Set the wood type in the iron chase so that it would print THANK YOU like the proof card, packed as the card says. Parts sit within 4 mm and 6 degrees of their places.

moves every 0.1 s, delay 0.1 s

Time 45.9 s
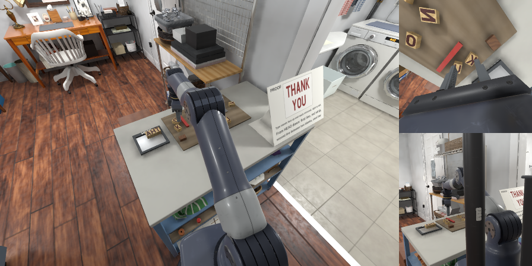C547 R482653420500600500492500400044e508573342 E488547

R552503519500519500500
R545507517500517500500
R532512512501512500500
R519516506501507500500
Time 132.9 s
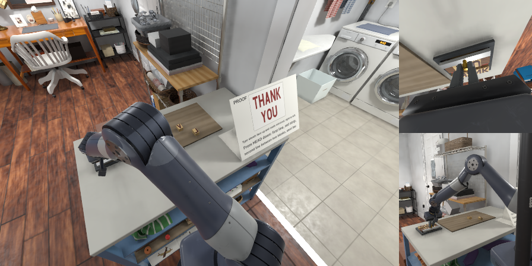C547 R400661363475587542415500447013e472559302 E488547

R501502500
R501503500
R501504500500500501500
R501504499
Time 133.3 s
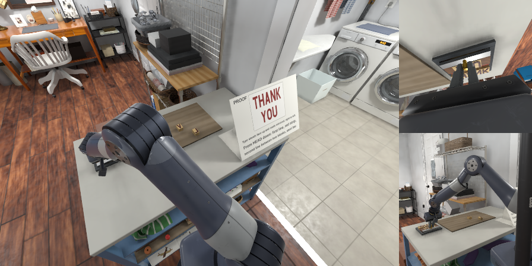C547 R400663363475587541415500448013e472560303 E488547

R501504499
R501503499
R501501499
hold
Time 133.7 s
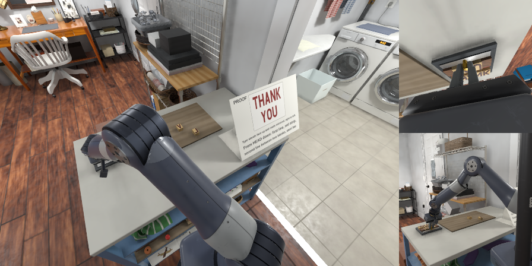C547 R400664363474587542415500448013e471560303 E488547

hold
R501499500
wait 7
R501499500500500500531
R501500499
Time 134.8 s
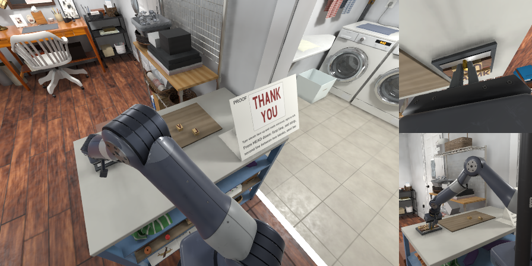C547 R400664363474587541415500448013e471560303 E488547

R501501499
hold
hold
hold
